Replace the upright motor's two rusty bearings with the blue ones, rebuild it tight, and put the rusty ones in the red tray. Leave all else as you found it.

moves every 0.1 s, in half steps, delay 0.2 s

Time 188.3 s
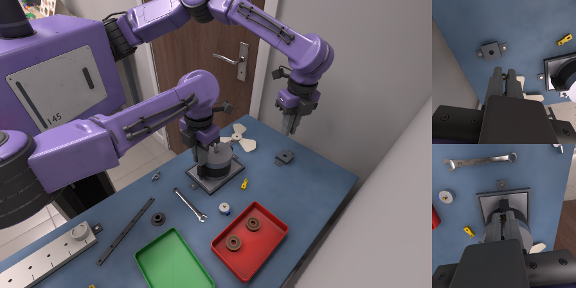C543 R487612359500600500433500574008e435550293 L550600377500600500405501470009e487528430

R500502500500674502500
R500502500500672502500
R500502500500672502500
R500502500500672500500
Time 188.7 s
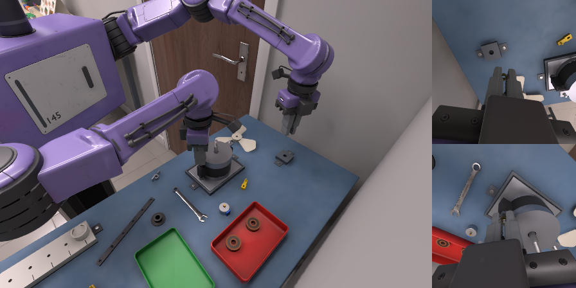C543 R487612359500600500514500599008e435555292 L550601377500600500405501470009e487528430

R500502500500672500500
R500502500500672500500
R500502500500674500500
R500502498500674500500
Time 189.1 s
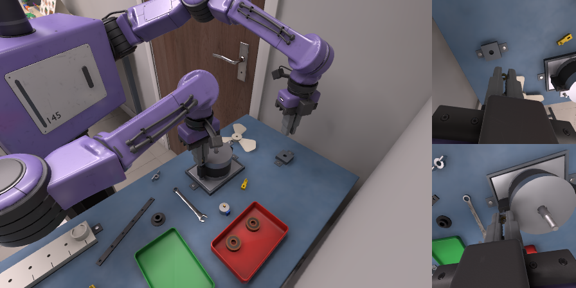C543 R487612359500600500585500553008e435560292 L550601377500600500405501470009e487528430

R500502498500674500500
R500502498500672500500
R500502498500660500500
R498502498500618500500
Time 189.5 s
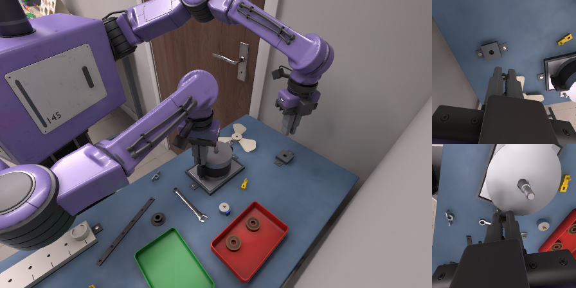C543 R487612359500600500595500468008e435565293 L550601377500600500405501470009e487528430

R498502500500572500500
hold
hold
hold
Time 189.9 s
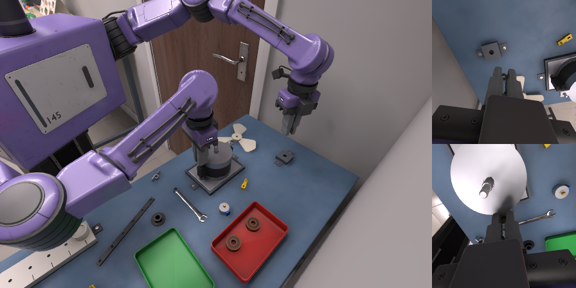C543 R487612359500600500553500415008e435570294 L550601377500600500405501470009e487528430

hold
hold
R498502498500500502511
hold
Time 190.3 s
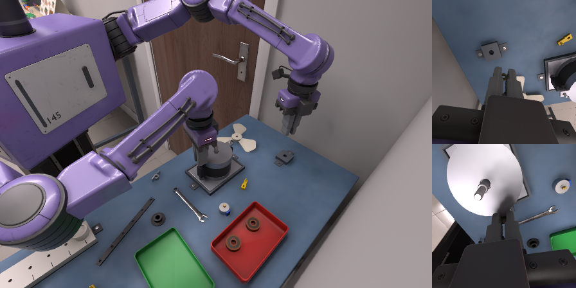C543 R487612359500600500548500412008e435570294 L550601377500600500405501470009e487528430

hold
hold
R500498502500488500500
R500492502502446498500
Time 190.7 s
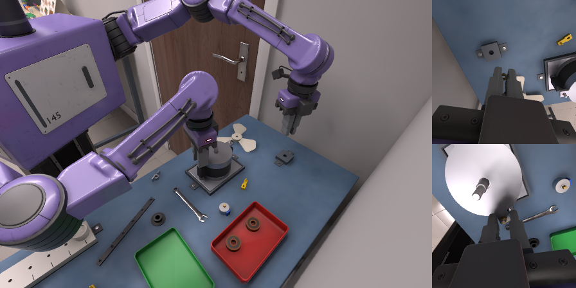C543 R487613358500600500548500412019e435571294 L550601377500600500405501470009e487528429

R500488502502400498500
R500488500502362500500
R500492500500342500500
R500496500500334500500
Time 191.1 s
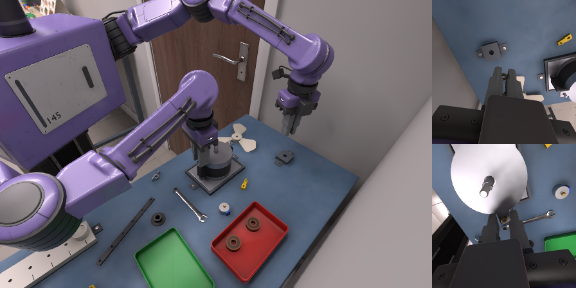C543 R487612359500600500563500423019e435569294 L550601377500600500405501470009e487528430

R500498500500332500500
R500498500500330500500e501468496
R500498500500330500500
R500500500502330500500
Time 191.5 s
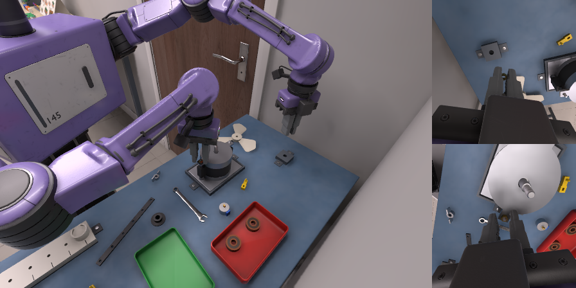C543 R487611359500600500600500493019e435562293 L550601377500600500405501470009e487528430

R500500500502330500500
R500500500502330500500
R500500500502330498500
R500498500500330498500
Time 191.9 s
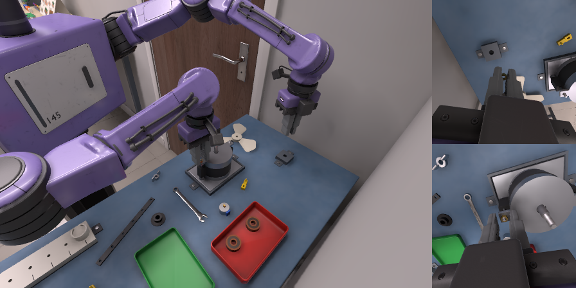C543 R487611359500600500571500571019e435558293 L550601377500600500405501470009e487528430

R498498500500330498500
R498498500500330500500
R500498500500330500500
R500500500500330500500
